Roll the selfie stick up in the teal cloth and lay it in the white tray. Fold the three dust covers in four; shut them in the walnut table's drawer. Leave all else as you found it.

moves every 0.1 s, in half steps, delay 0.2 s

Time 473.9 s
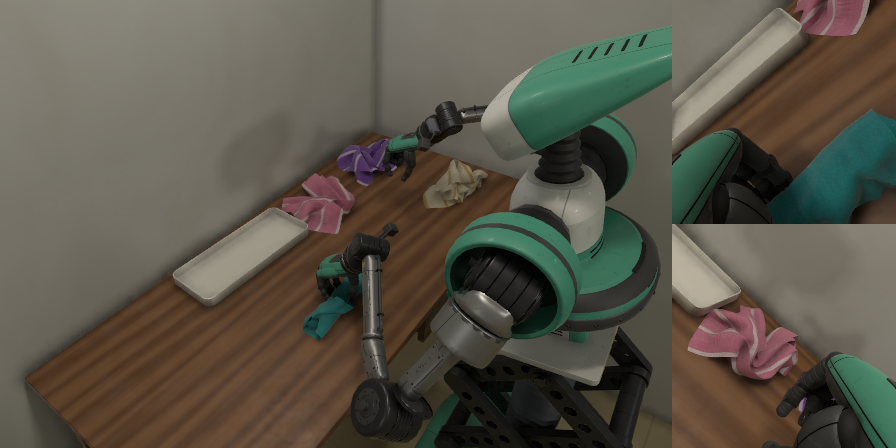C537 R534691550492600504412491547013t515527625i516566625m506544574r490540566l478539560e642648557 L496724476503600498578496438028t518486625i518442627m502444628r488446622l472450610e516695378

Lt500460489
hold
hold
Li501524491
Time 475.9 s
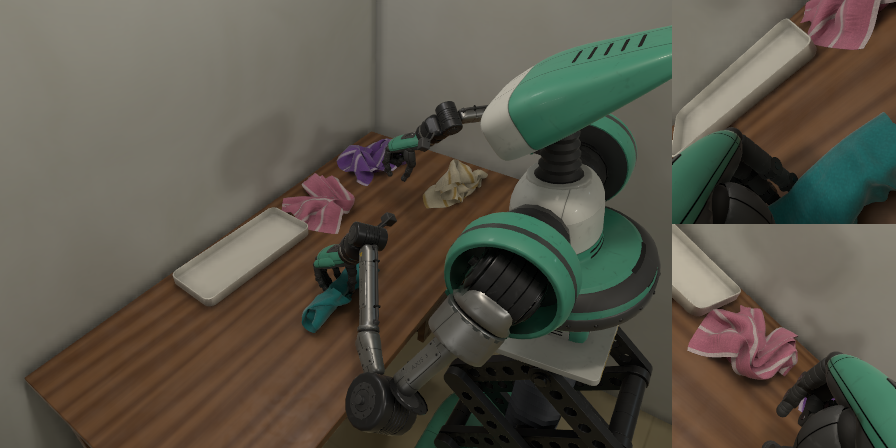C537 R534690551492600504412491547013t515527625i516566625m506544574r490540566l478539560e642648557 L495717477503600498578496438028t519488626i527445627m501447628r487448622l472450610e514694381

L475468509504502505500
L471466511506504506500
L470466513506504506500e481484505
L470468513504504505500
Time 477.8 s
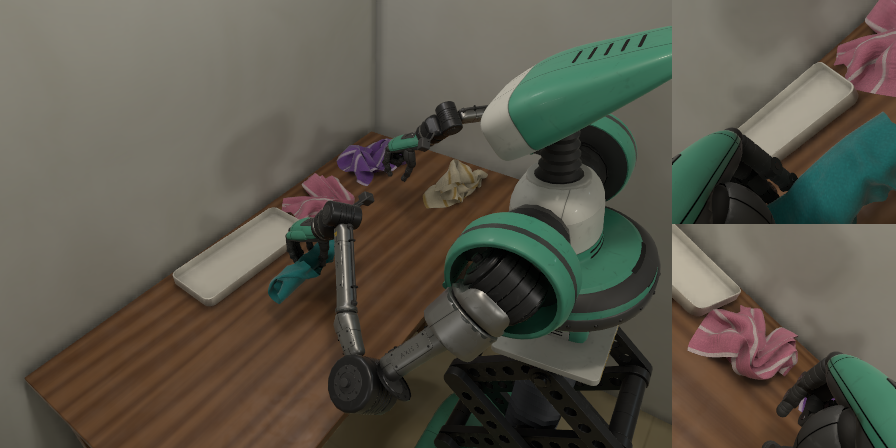C537 R534690550492600504412491547013t515527625i516566625m506544574r490540566l478539560e642648557 L478702485494600506574509434028t519488626i527445627m501447628r487448622l472450610e507689387

L441494531508498507500
L441494531507498508500
L441496531507500508500
L442496529507500508500
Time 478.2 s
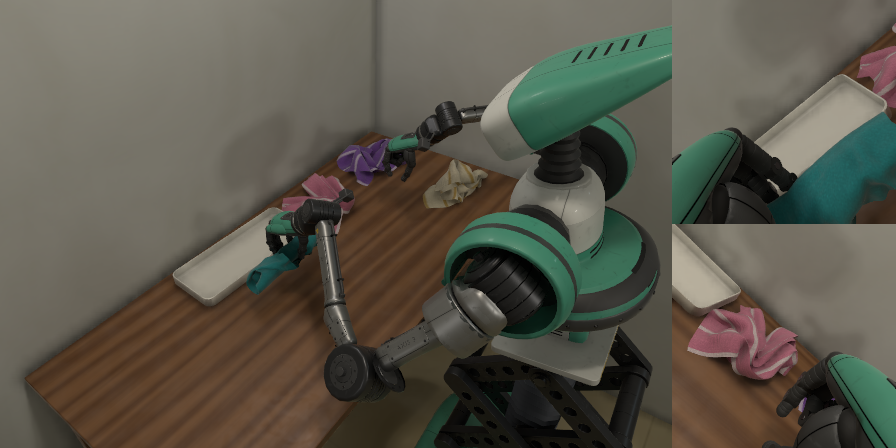C537 R534691551492600504412491547013t515527625i516566625m506544574r490540566l478539560e642648557 L463702493488599511574516435028t519488626i527445627m501447628r487448622l472450610e505687394

L442496529507500508500
L440498528507500508500
L441502531508500509500
L442508529508500509500
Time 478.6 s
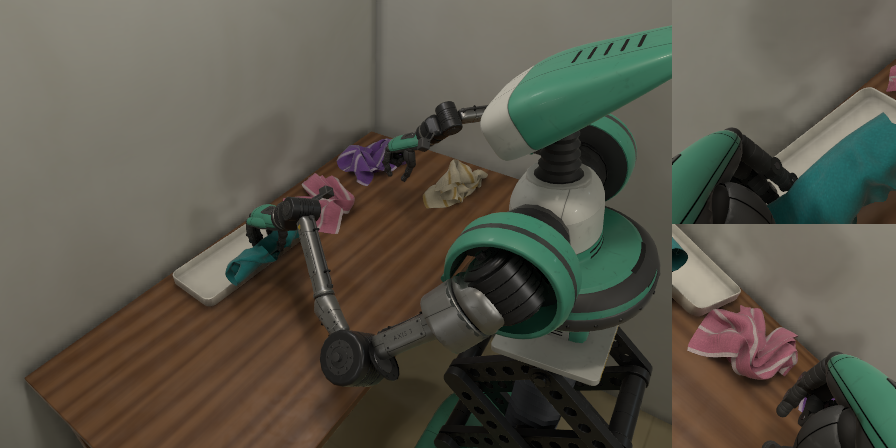C537 R534691551492600504412491547013t515527625i516566625m506544574r490540566l478539560e642648557 L452701499483597515573522435028t519488626i527445627m501447628r487448622l472450610e503685399

L444512530508500509500
L445512529508500509500e495484529
L451516525507500508500e496484528
L458516522507498508500e499490527
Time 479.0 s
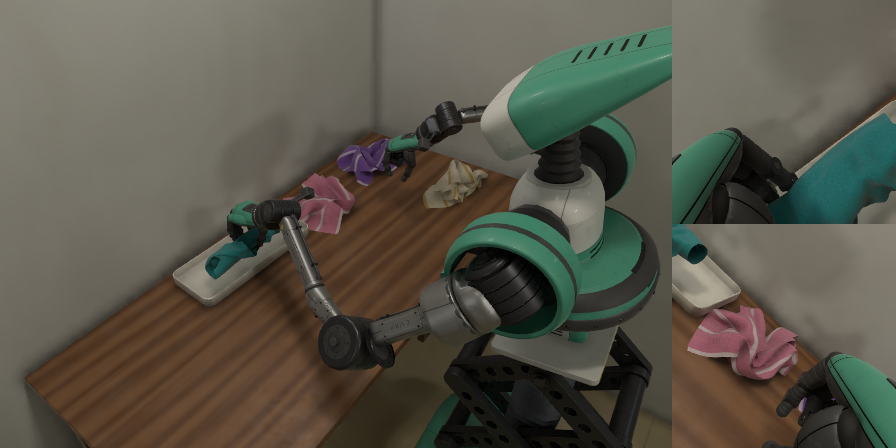C537 R534691551492600504412491547013t515527625i516566625m506544574r490540566l478539560e642647557 L437704507477595521571531437028t519488626i527445627m501447628r487448622l472450610e502682407

L473524515
L485526510
L494524503502500501500
L497520501
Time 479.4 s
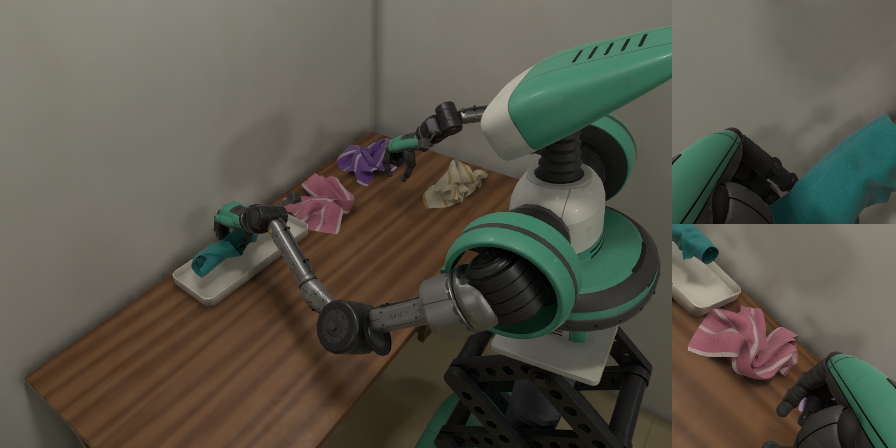C537 R534691551492600504412491547013t515527625i516566625m506544574r490540566l478539560e642648557 L429708511473593524570536439028t519488626i527445627m501447628r487448622l472450610e502680411

L500514500
L500506500
hold
hold
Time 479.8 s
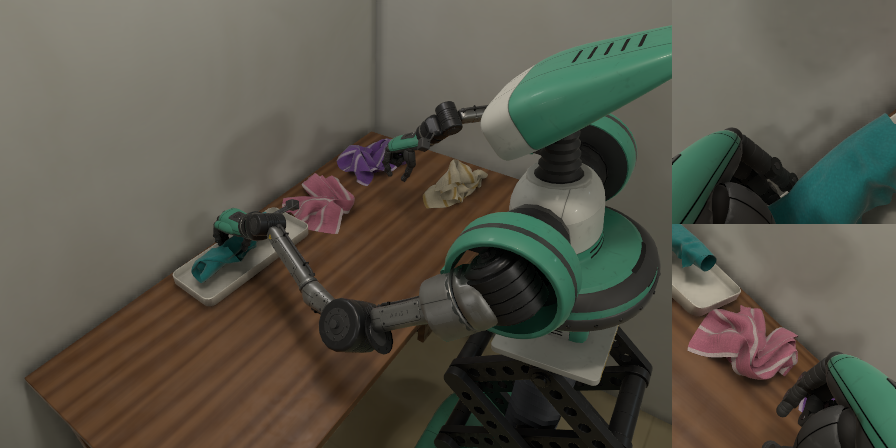C537 R534691550492600504412491547013t515527625i516566625m506544574r490540566l478539560e642647557 L428712512473593525570537439028t519488626i527445627m501447628r487448622l472450610e503681413

hold
L501500498
L503504499
L502506501
L502508501
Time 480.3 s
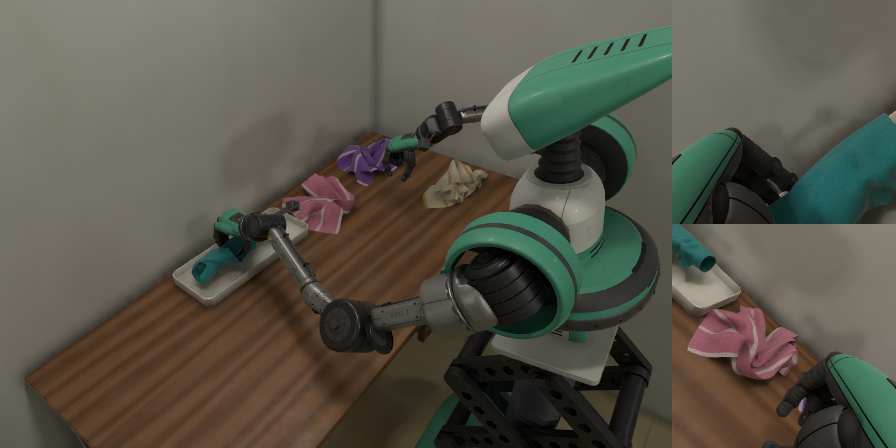C537 R534691551492600504412491547013t515527625i516566625m506544574r490540566l478539560e642647557 L428713511473593525570537439028t519488626i527445627m501447628r487447622l472450610e503681412

L502508501
L502510501
L502510501
L503510499
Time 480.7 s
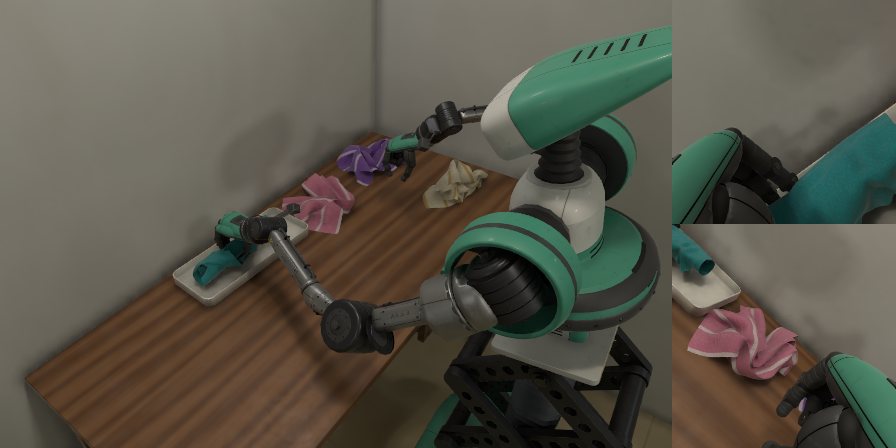C537 R534691551492600504412491547013t515527625i516566625m506544574r490540566l478539560e642647557 L429715512473593525570537439028t519488626i527445627m501447628r487447622l472450610e504682413

L503508499
L503508499
L503510499
L503510499
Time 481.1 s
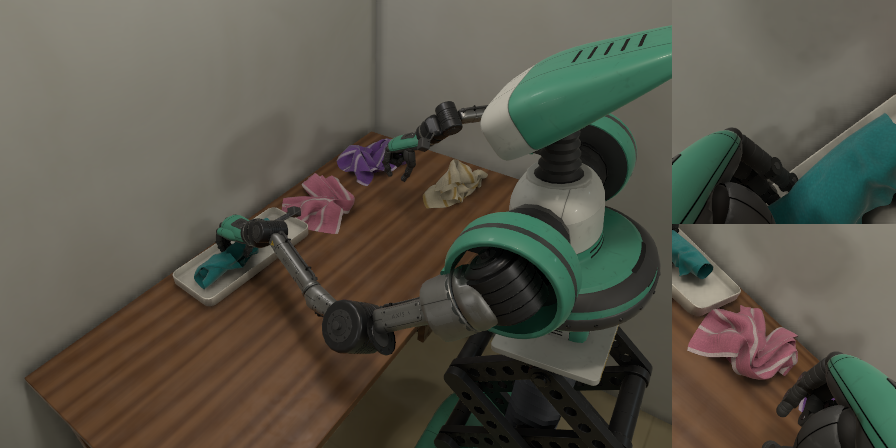C537 R534691551492600504412491547013t515527625i516566625m506544574r490540566l478539560e642647557 L429718512473593525570537439028t519488626i527445627m501447628r487447622l472450610e504682413

L504510497
L504510497
L504508497
L504508497
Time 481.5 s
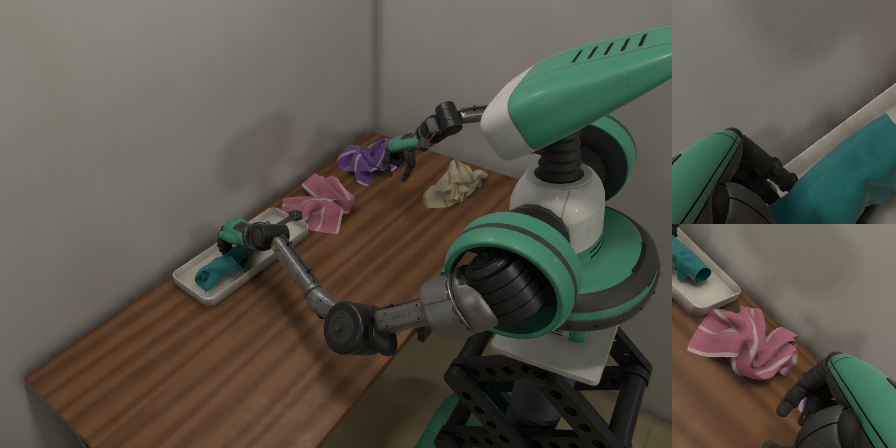C537 R534691551492600504412491547013t515527625i516566625m506544574r490540566l478539560e642647557 L430720511473593525570537439028t519488626i527445627m501447628r487447622l472450610e505683413

L504512497
L500498500
Ll501503499
L497498501
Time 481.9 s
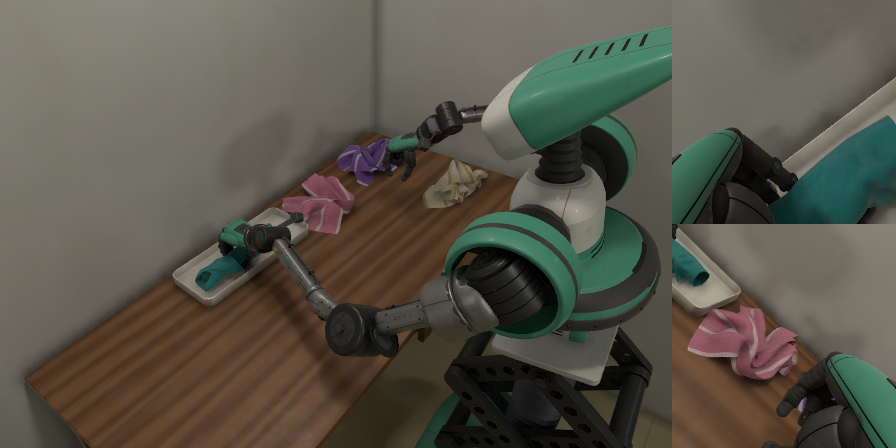C537 R534690550492600504412491547013t515527625i516566625m506544574r490540566l478539560e642647557 L430721511472593525570537439028t519488626i527445627m501446628r487447622l472450610e505684412

hold
hold
hold
Lt499459491i493517494m504510495r501500500l499498500
Lt497476497i494501499m502494499r500488501l497487502
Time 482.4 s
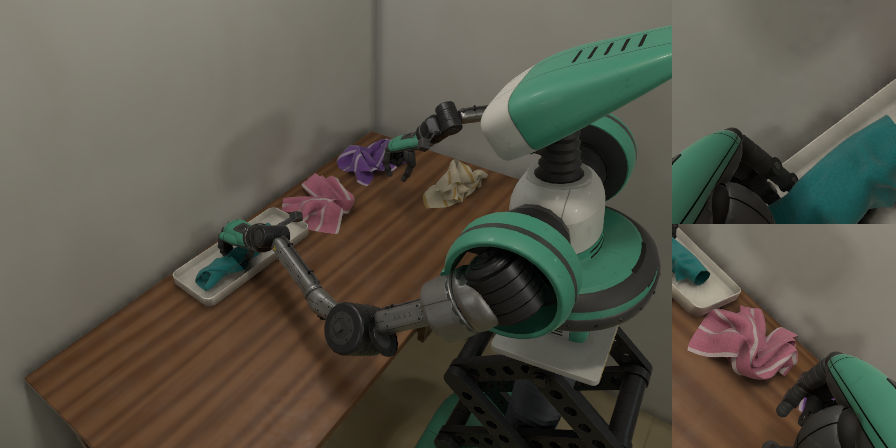C537 R534691551492600504412491547013t515527625i516566625m506544574r490540566l478539560e642647557 L430721511472593524570537439028t519489626i527445627m501447628r487448622l472450610e505684413

Lt496497499i496480500m501476499r498474501l498471502
Lt497506499i497474498m501474498r500473500l502469500
Lt499512499i498477497m502479497l502478498
Lt500509499i498483497m501487498r501488499l502489498
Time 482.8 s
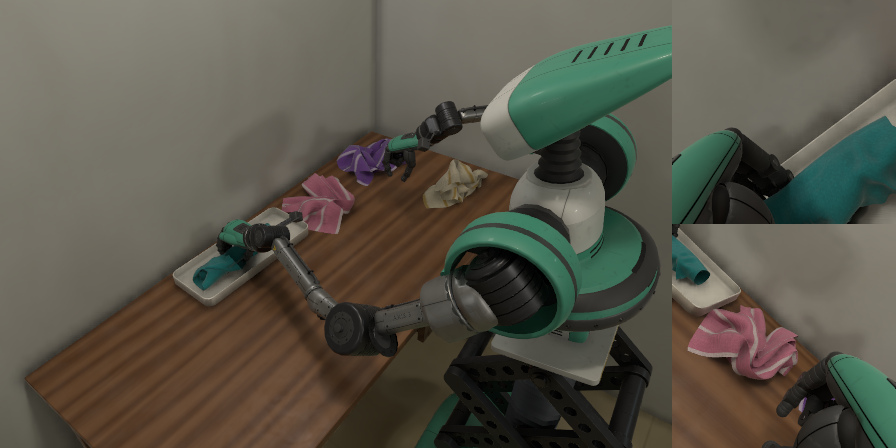C537 R534691551492600504412491547013t515527625i516566625m506544574r490540566l478539560e642647557 L430721511473593525570537439030t516482625i523437628m503437628r487435623l469436612e505684413

Li499494499l501494498
Li500499500m500497500
hold
hold
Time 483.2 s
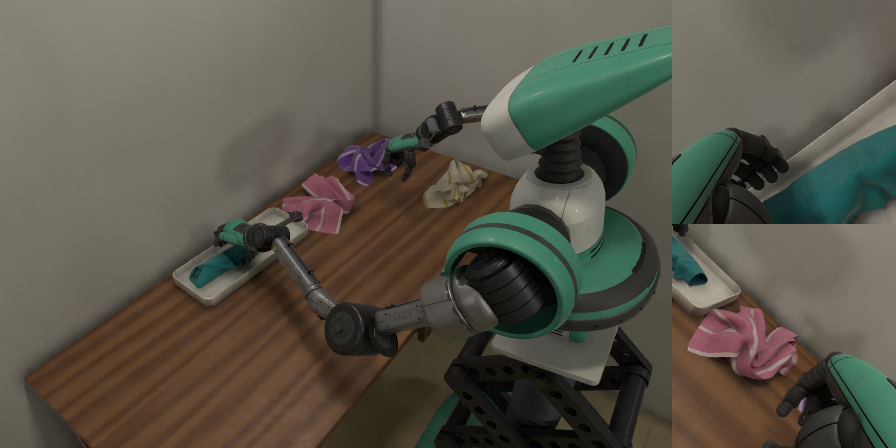C537 R534691551492600504412491547013t515527625i516566625m506544574r490540566l478539560e642647557 L430721511473593525570537439064t515493624i520413625m504414625r487414622l472413610e505684413

L500498500
hold
hold
hold
hold
hold
L500498500
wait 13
L503492499
L504484497
L506478494
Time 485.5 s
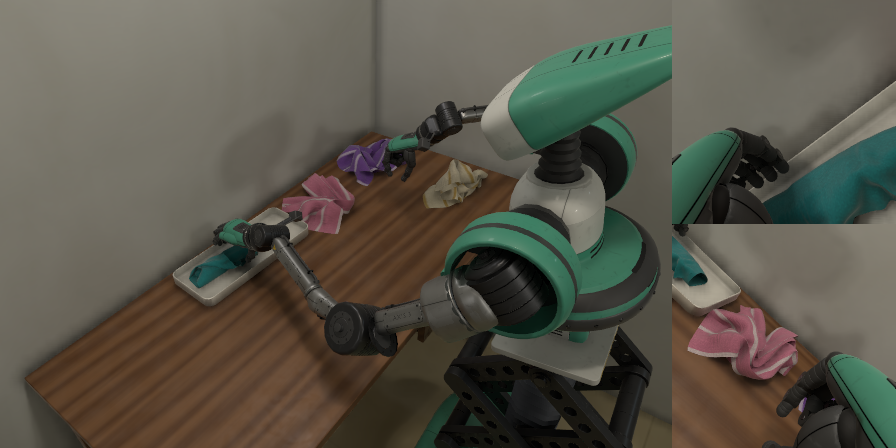C537 R534691551492600504412491547013t515527625i516566625m506544574r490540566l478539560e642647557 L430720511473593525570537439064t515493624i521414625m504414625r487413622l473411609e505684413

L508472493
L512464491
L518458489
L524450486
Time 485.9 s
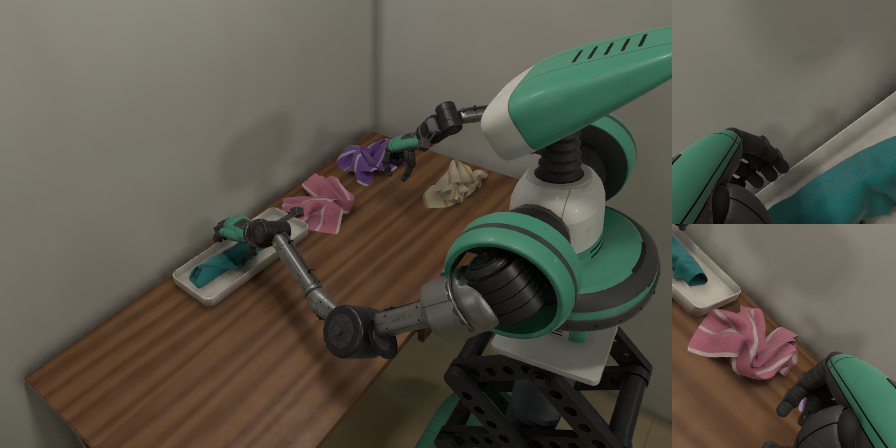C537 R534691551492600504412491547013t515527625i516566625m506544574r490540566l478539560e642647557 L431716510472593525570537439064t515493624i521414625m504414625r487413622l473411609e505684411

L528446479500502500500
L533446470498504499500
L537452463497508498500
L541460456496510495500
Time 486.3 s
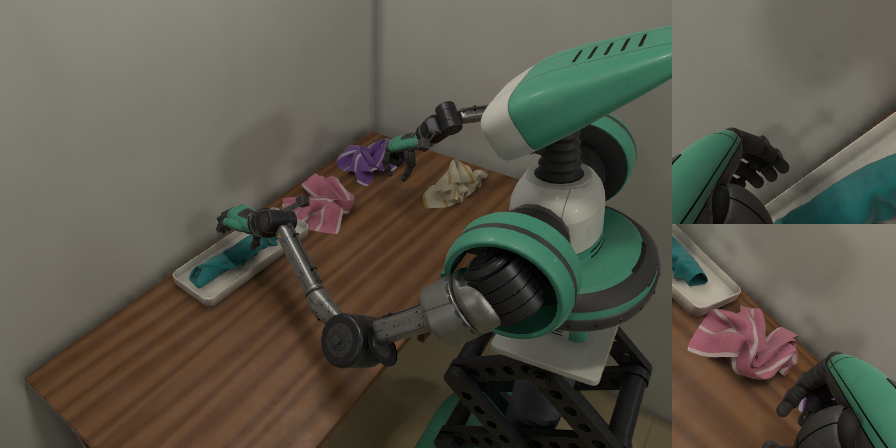C537 R534691551492600504412491547013t515527625i516566625m506544574r490540566l478539560e642647557 L436705507472593525570537439064t515493624i521414625m504414625r487413622l473411609e504684405

L540464454494512494500
L533470457494512494500
L529476466496510495500e493488459
L517484478
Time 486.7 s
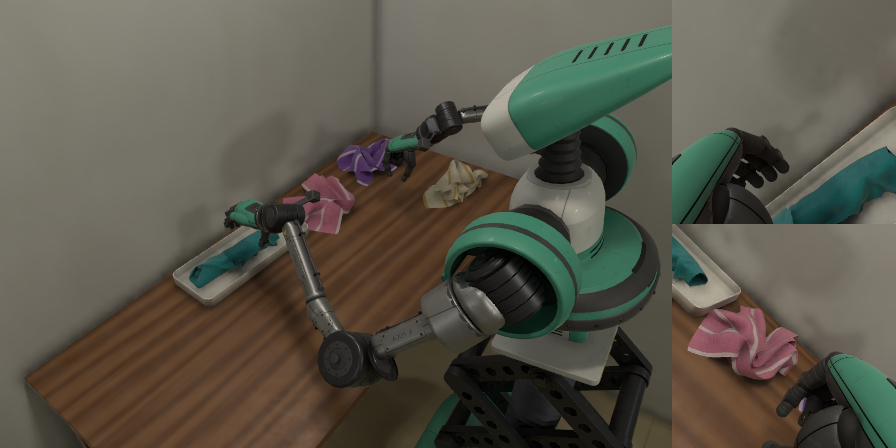C537 R534691550492600504412491547013t515527625i516566625m506544574r490540566l478539560e642647557 L444696498476594524566534433064t515493624i521414625m504414625r487413622l473411609e503684395

L509492489499504497500
hold
hold
hold
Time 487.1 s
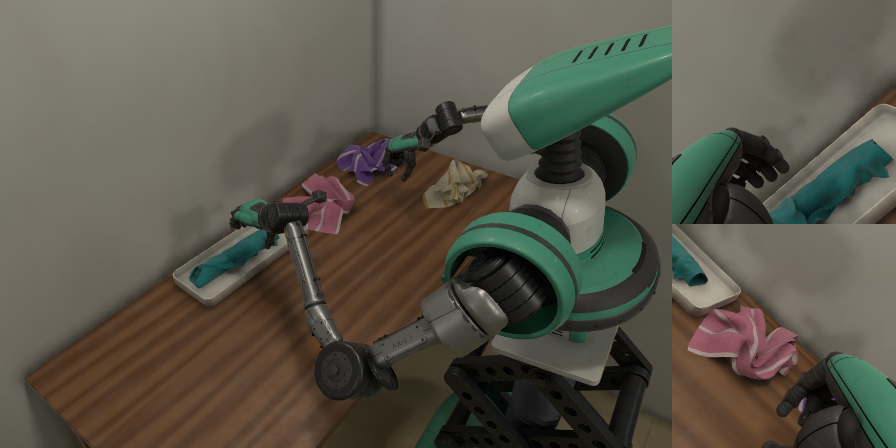C537 R534691550492600504412491547013t515527625i516566625m506544574r490540566l478539560e642647557 L448692493479595524563531429064t515493624i521414625m504414625r487413622l473411609e502682389

hold
Lt500502501i500497501m500505499r500502499
Lt500508501i498491501m500522490r501516496l501507501
Lt500514500i496485499m501536472r502539478l504531497
Lt500516499i495485498m502535460r502541459l507549476
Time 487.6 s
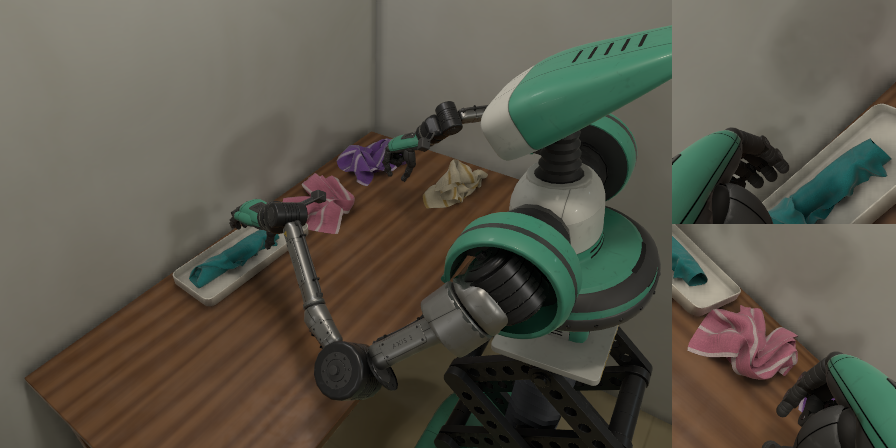C537 R534691551492600504412491547013t515527625i516566625m506544574r490540566l478539560e642647557 L448692493480595524563531429065t515493624i521413626m504415625r487413622l473411609e501682389

Lt500511498m502520462r501528455l505539456
Lr501510470l501517457
Lr501502489l499501475
Lm500500497l500499494
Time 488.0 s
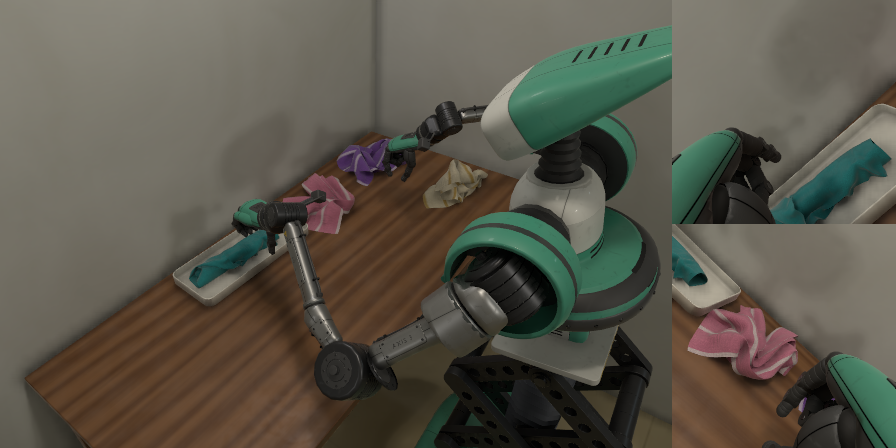C537 R534691551492600504412491547013t515527625i516566625m506544574r490540566l478539560e642647557 L448692493480595524563531429070t515510624i516395624m506456585r489459582l479461586e501682389

Lr500499496l501499497
hold
hold
R504498505499500502500t500498500i499503500 L511502513498502499500t500492502i500508502
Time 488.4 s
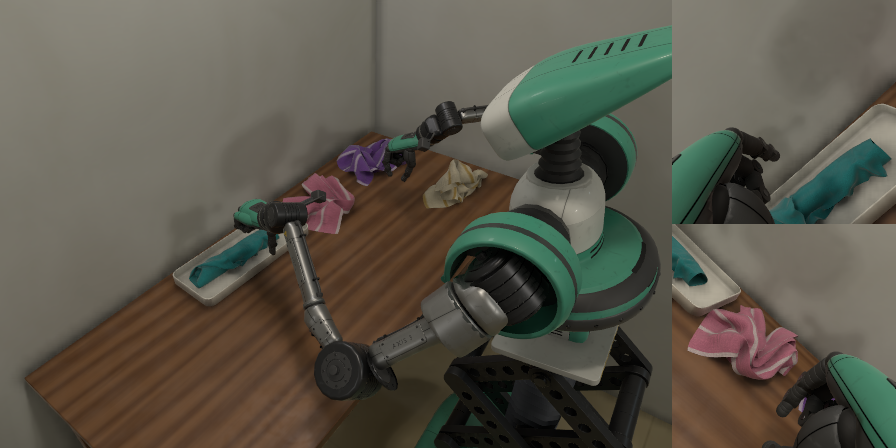C537 R534691550492600504412491547013t515527625i516566625m506544574r490540566l478539560e642647557 L448692493480595524563531429071t515512623i515395624m506457575r490460570l479462562e501682389

R507498508497498505500t500492500i499508500 L525506528497504498500t500487502i500514502r500500499
R511498513495496509500t500487500i500513500 L539508545493506496500t500484501i500516501
R514498515494496510500i500510500 L549510555491508495500t500488500i500511500
R519500520491496511500 L554512563491508495500t500491500i500510500
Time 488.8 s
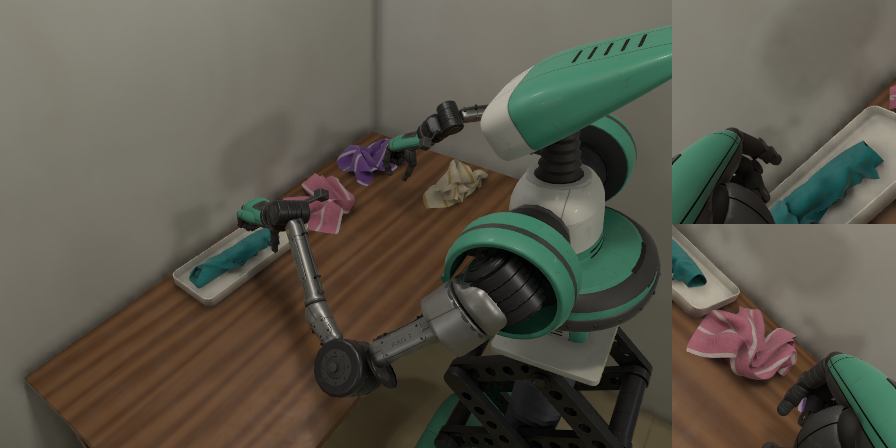C537 R534690551490599503412490547017t515525625i515569625m506544574r490540566l478539560e644646557 L451693495481596523562530428061t515505624i515402626m506457575r490460567l479461560e502682391

R519498522490496513500 L558514565492508493500t500489500i500512500
R521496523492496514500 L559514566491508492500t500488500i500511500
R523496524491494516500 L557514566491510492500t500490500i500511500
R524496527491494516500 L555516565492510493500t500491500i500505500
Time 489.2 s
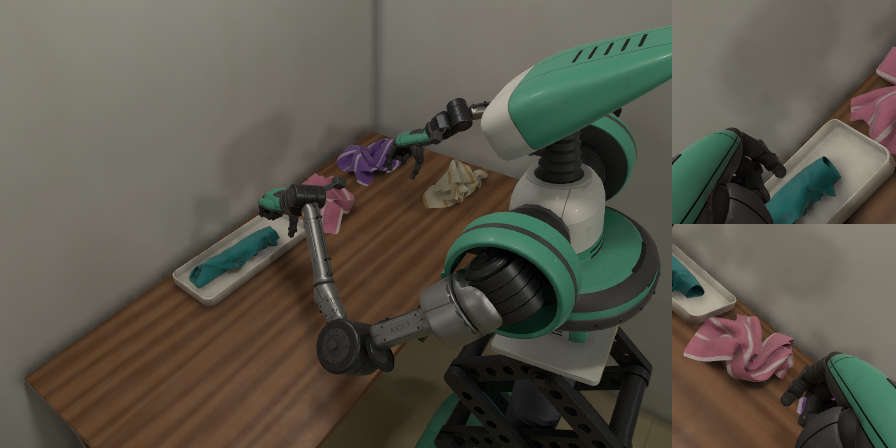C537 R537690555482598497412485545032t515514625i515579625m506544574r490540566l478539560e653641554 L463696508486598517559522422038t515490625i515418626m506457575r490460566l479461560e502683403

R522498526491494516500 L555522565492508493500t500501500i500502500
R523498524489494515500 L549530564490506494500t500495499i500509499m500500499r500500499l500500499
R523498524489494515500 L543536566490506494500t500498500i500502500r500500499l500501500
R520498521489494515500 L540542564492506493500t500494499i500506499l500500499
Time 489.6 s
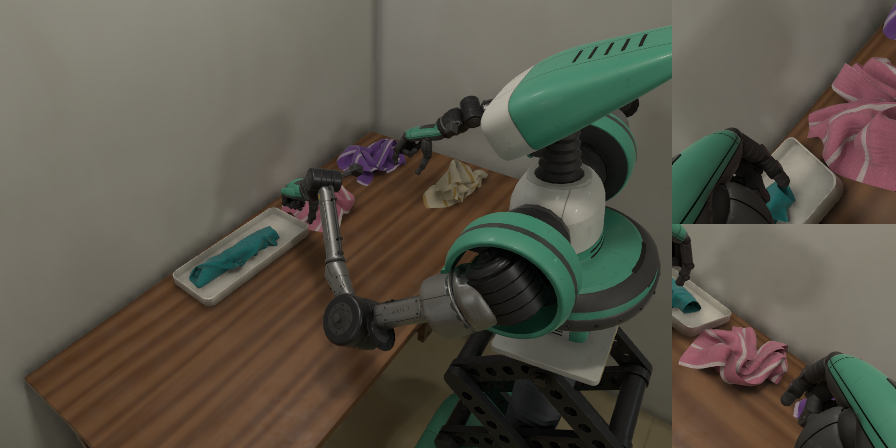C537 R542689560471595490412477542033t515514625i515579625m506544574r490540566l478539560e661635549 L475700522493599511555513417023t515480625i516427626m506457575r490460566l479461560e505682417

R518498521492496514500 L535548561492506493500t500499500i500498500r500500501l500500501
R516496520493496512500 L529548551491504495500m500500501
R515496518494496510500 L523544541493504496500e513480537
R510498510495498509500 L514538524i499499500e499480518
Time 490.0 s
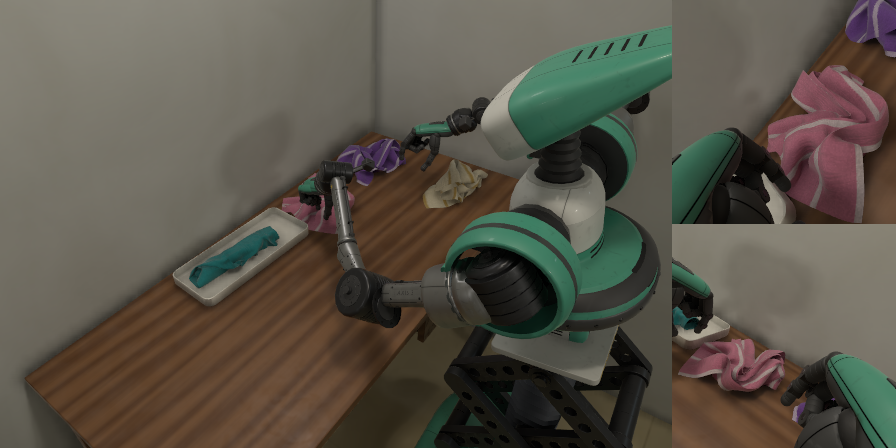C537 R546689565461590482413471540033t515514625i515579625m506544574r490540566l478539560e665631546 L484710536498600504551504414017t515476624i516433625m506457574r490460566l479461559e511679431

R506498506497498505500 L504528509e497492505
R503498502 L501518503
R502500501 L500510500
hold
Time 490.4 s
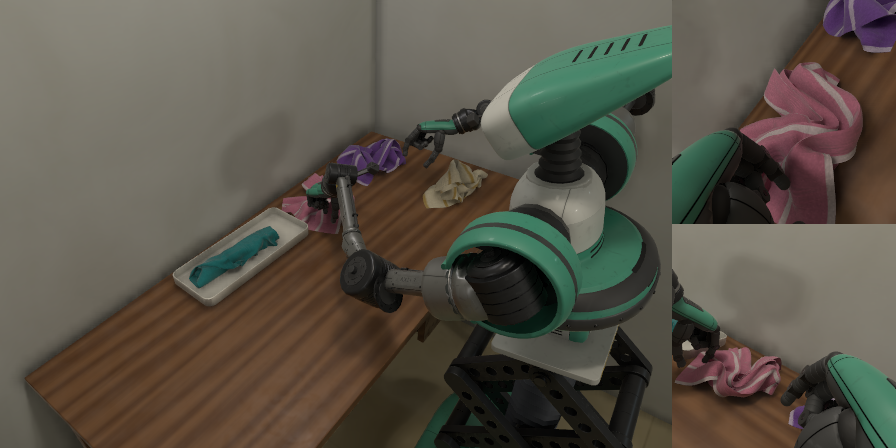C537 R548688568456587479415467540033t515514625i515579625m506544574r490540566l478539560e667632544 L488718542500600500550500413019t515477624i515430625m506457575r490460567l478461560e512676437

hold
hold
L500504500
L502508501
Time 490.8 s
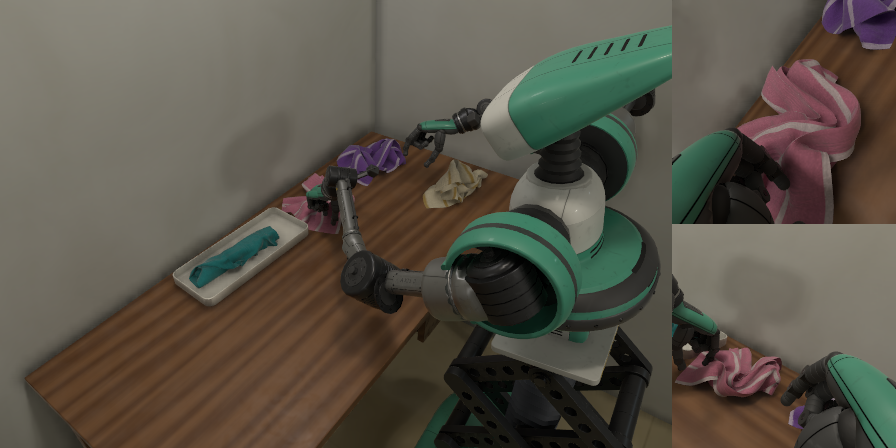C537 R548688568456587478414467540033t515514625i515579625m506544574r490540566l478539560e667632544 L488719542500600500550500413019t515477624i515430625m506457575r490460567l478461560e512676437

L503514502
L503516502e497496501
L502514501e494492499
L500510500e496494500
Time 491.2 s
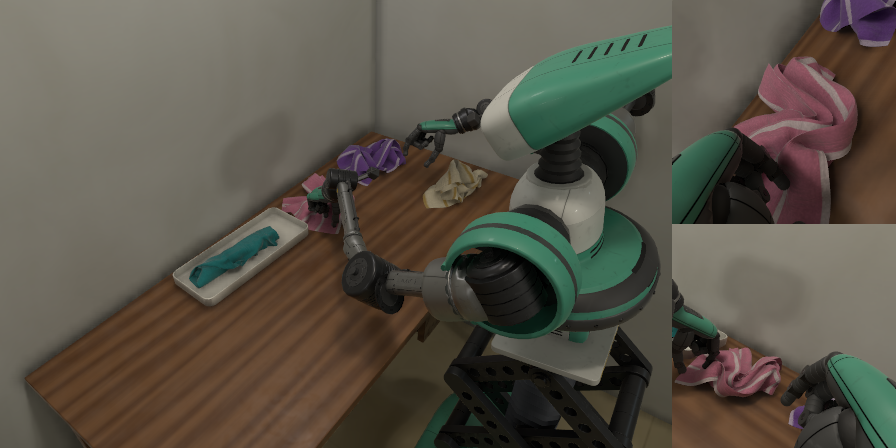C537 R548688568456587478414467540033t515514625i515579625m506544574r490540566l478539560e667632544 L488722542500600501550500413019t515477624i515430625m506457575r490460567l478461560e513677437

L500508500e497498501
L500504500
hold
hold
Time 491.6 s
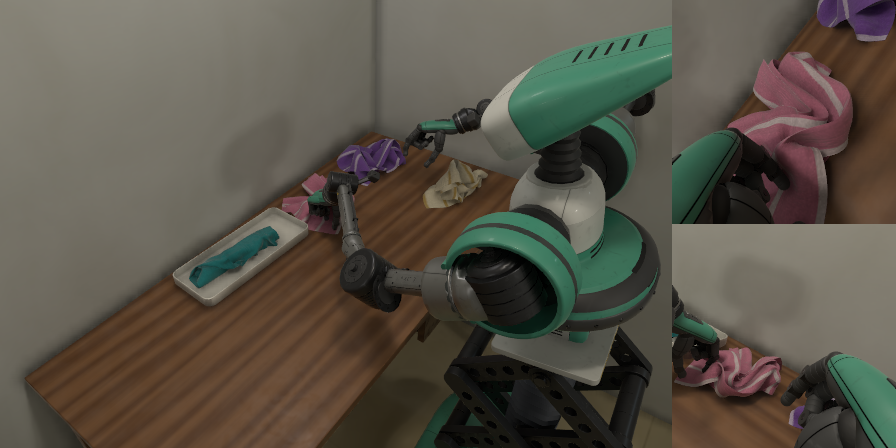C537 R548688568456587478414467540033t515514625i515579625m506544574r490540566l478539560e667632544 L488724542500600500550501413019t515477624i515430625m506457575r490460567l478461560e512675437

hold
L501500498
L501502498
L500502500
L500504500
hold
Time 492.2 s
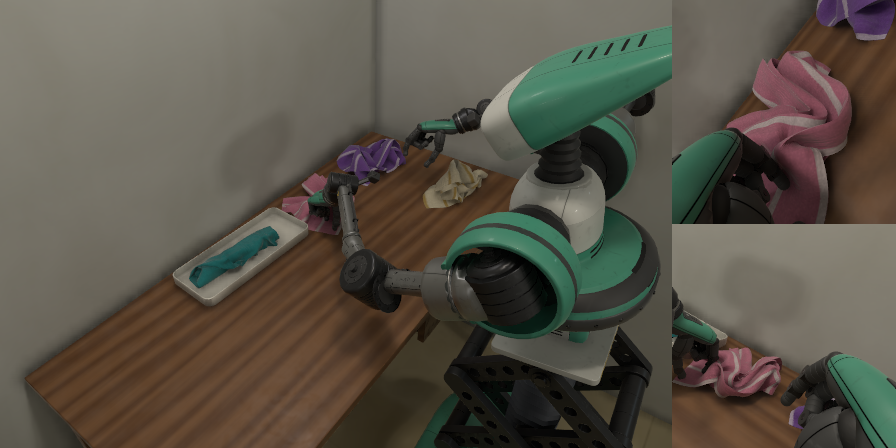C537 R548688568456587478414467540033t515514625i515579625m506544574r490540566l478539560e667632544 L489724542500600501550501413019t515477624i515430625m506457575r490460567l478461560e512676436

L500504500
L500504500
L500504500
L500504500
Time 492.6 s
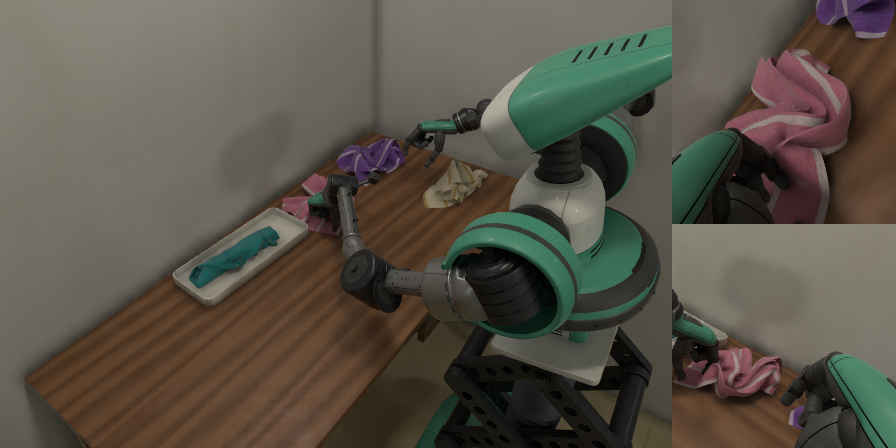C537 R548688568456587478414467540033t515514625i515579625m506544574r490540566l478539560e667632544 L488725542500600501550501413019t515477624i515430625m506457575r490460567l478461560e512676437

hold
L501504498
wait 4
L500504500t500496500i500504500
hold
L499504502t500495500i500505500
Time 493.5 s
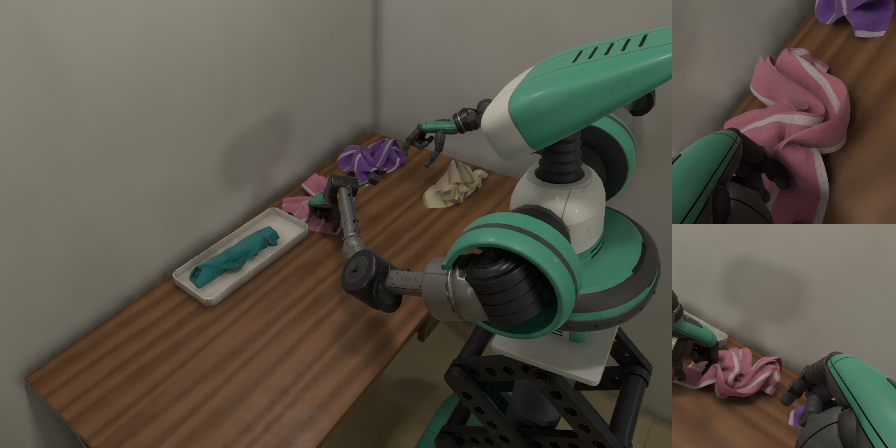C537 R548688568456587478414467540033t515514625i515579625m506544574r490540566l478539560e667632544 L489726542500600501550501413018t515477624i515430625m506457575r490460567l478461560e513676437

Lt500496500i500505500
Lt500496500i500505500
Lt501495500i501505500
Li501505500
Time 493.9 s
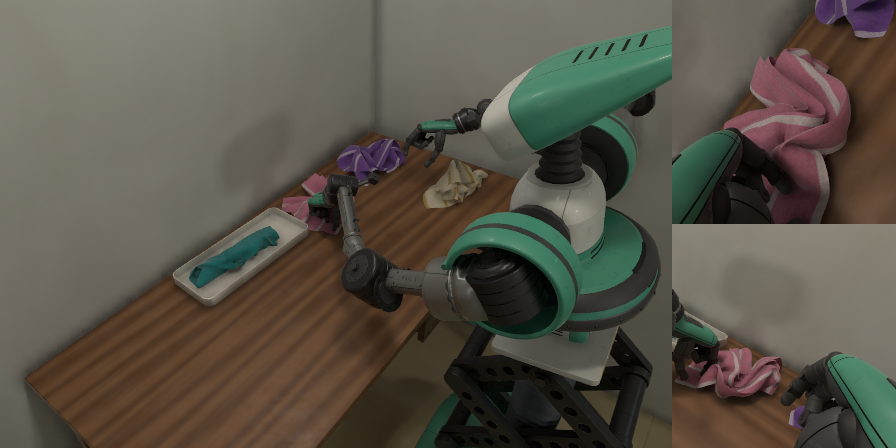C537 R548688568456587478414467540033t515514625i515579625m506544574r490540566l478539560e667632544 L489726543500600500550500413012t514473624i515436625m506457575r490460567l478461560e513676437

Lt501495500i501505500
Lt500495500i500505500
Lt500495500i500505500
Lt500494500i500505500
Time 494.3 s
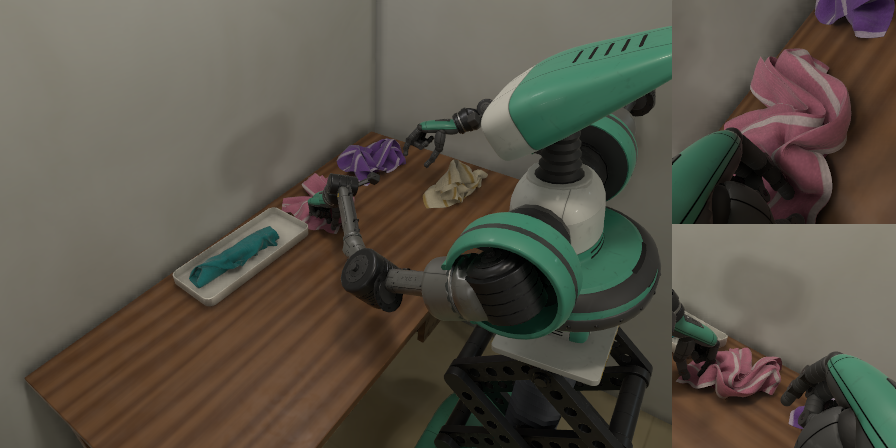C537 R548688568456587478414467540033t515514625i515579625m506544574r490540566l478539560e667632544 L489726543500600500550500413005t515469625i516442626m506457575r490460567l478461560e513676437

Lt501494500i501506500
L498504499t501493500i501506499
Lt500493499i501506498
Lt500493499
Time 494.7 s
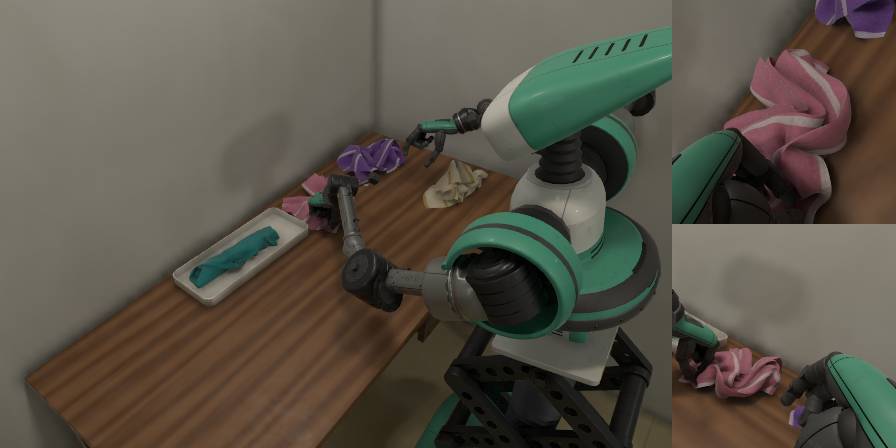C537 R548688568456587478414467540033t515514625i515579625m506544574r490540566l478539560e667632544 L489725543500600501549501413000t515464625i517449625m506457575r490460567l478461560e513676437

Lt500492499
hold
Lt500492499
hold
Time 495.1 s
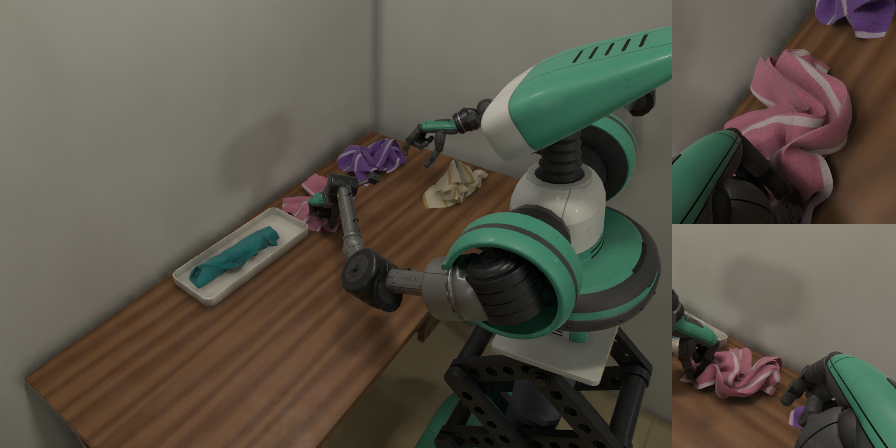C537 R548688568456587478414467540033t515514625i515579625m506544574r490540566l478539560e667632544 L488725543500600501549501413000t515461625i517450625m506457575r490460567l478461560e513676437

hold
Li500502500
Lt501490497i501506498m500500499r500500499l501500499
Lt502482494i503515495m500500497r500500497l501500497
Lt503477492i504520492
Lm500500497r500500497l501500497
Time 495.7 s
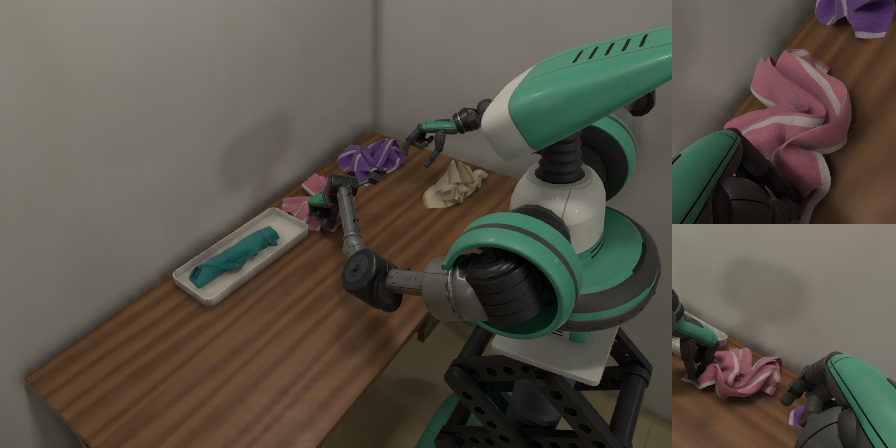C537 R548688568456587478414467540033t515514625i515579625m506544574r490540566l478539560e667632544 L488725543500600501549501413000t514459626i516447626m506457574r490460566l479461560e513676437

Li502520491m500500497r500500497l501500497
Lm500500497r500500497
L497504501m500500497r500500497l500500498
Lm500500497r500500497l500500498
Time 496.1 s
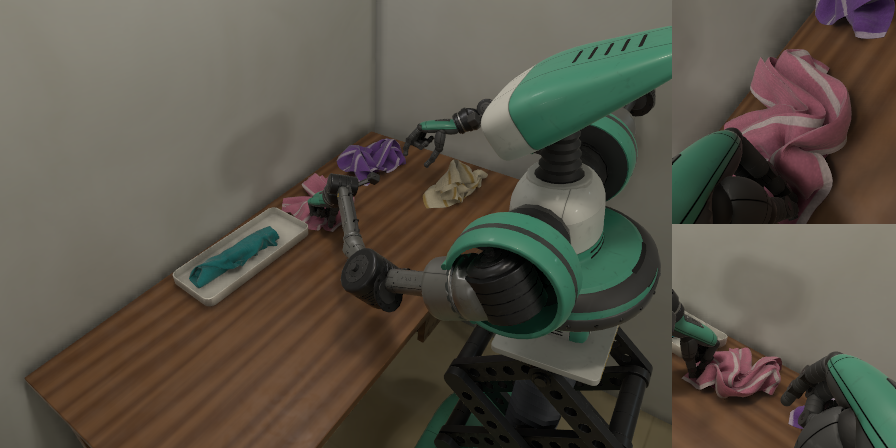C537 R548688568456587478414467540033t515514625i515579625m506544574r490540566l478539560e667632544 L488726543500600501549501413000t513457625i517449626m506456571r490460563l479461556e513676437

Lm500500497l500500498
L499504502m500500497r500499497l500499498
Lm500500497
L497504501i502519492m500500497l500499499
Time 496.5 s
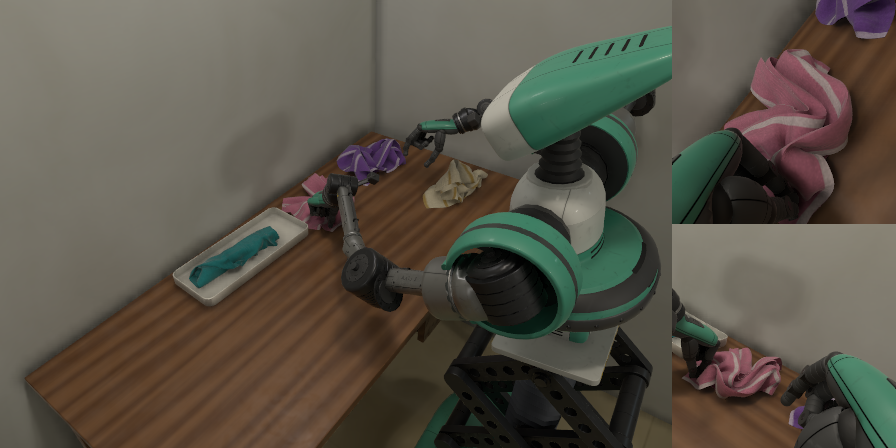C537 R548688568456587478414467540033t515514625i515579625m506544574r490540566l478539560e667632544 L488726543500600501549501413000t513457625i518449626m506456567r490460559l479461553e513675437

L497504501m500499498r500499499l500499499
L497504501m500499498
L497506501t504477491i502519491r499499499l500499499
L497504501r499499499
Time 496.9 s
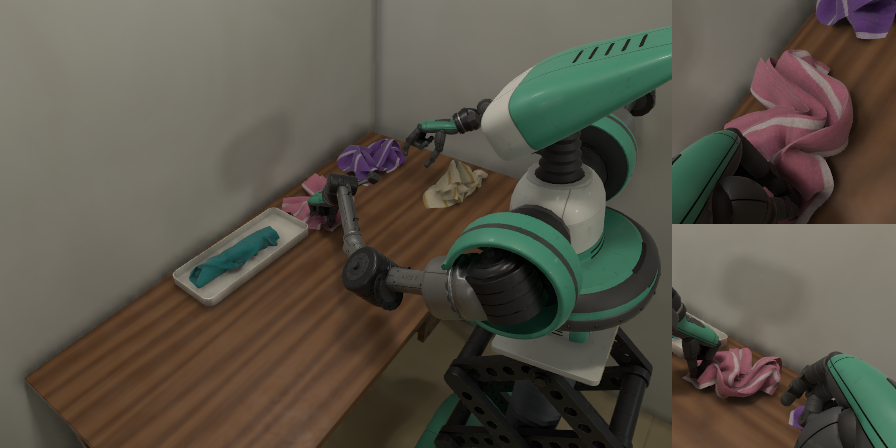C537 R548688568456587478414467540033t515514625i515579625m506544574r490540566l478539560e667632544 L488726543500600501549501413000t513457625i518450625m506455564r490459557l478459552e513675438

Lr499498499
Li502520491
Lt505478492
hold
hold
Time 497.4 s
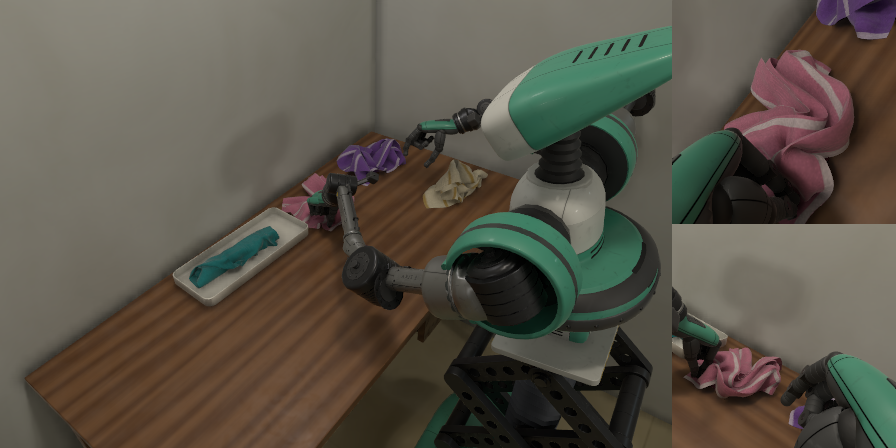C537 R548688568456587478414467540033t515514625i515579625m506544574r490540566l478539560e667632544 L488726544500600501550501413000t512456625i517449626m506455563r490457556l478458551e513675438

L498504499
L498500499
L500496500
L500486500e489484499
L502474501e485478498
L503468499t505478492e488484498
L505466498500502500500
